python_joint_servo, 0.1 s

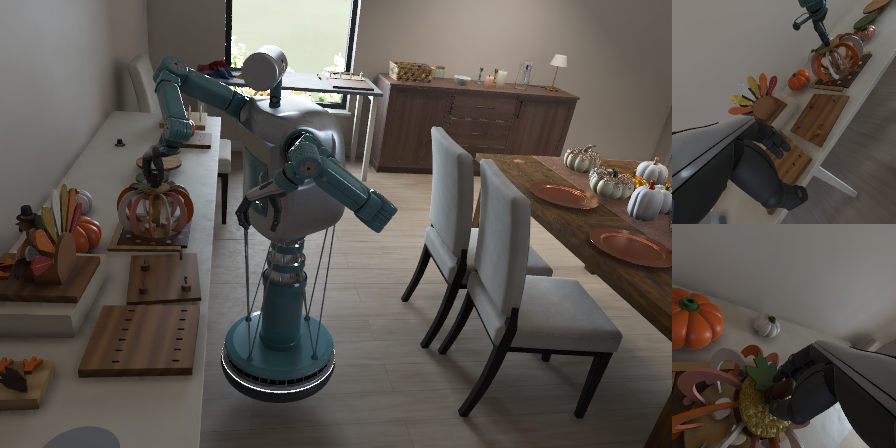R joints 127 11 -117 108 95 -96 155, 453 -111 197, 0 0 -100, 40 -92 0, 20, tips 11 28 124, 25 63 125, 6 64 125. L joints 143 113 -99 119 107 -92 -22, 319 457 282, 0 0 -100, -82 57 0, 52, tips 15 -13 124, 24 -80 126, 7 -80 126. Torso joints 263. Base. Camera 829 1598 907, -49 -76 -43, -86 50 11
right.servo_j([2.216, 0.188, -2.045, 1.893, 1.660, -1.679, 2.714])
right.gripper.move(0.020)
right.move_thumb(0.011, 0.028, 0.124)
right.move_index(0.025, 0.063, 0.125)
right.move_middle(0.006, 0.064, 0.125)
left.servo_j([2.502, 1.980, -1.725, 2.079, 1.864, -1.603, -0.381])
left.gripper.move(0.052)
left.move_thumb(0.015, -0.013, 0.124)
left.move_index(0.024, -0.080, 0.126)
left.move_middle(0.007, -0.080, 0.126)
torso.move(0.263)
base.move(0.000, 0.000, 0.000)

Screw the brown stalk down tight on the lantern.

right.servo_j([2.236, 0.223, -2.050, 1.979, 1.569, -1.627, 2.609])
right.gripper.move(0.023)
right.move_thumb(0.012, 0.027, 0.124)
right.move_index(0.025, 0.065, 0.125)
right.move_middle(0.006, 0.067, 0.125)
left.servo_j([2.502, 1.979, -1.723, 2.079, 1.865, -1.605, -0.380])
left.gripper.move(0.053)
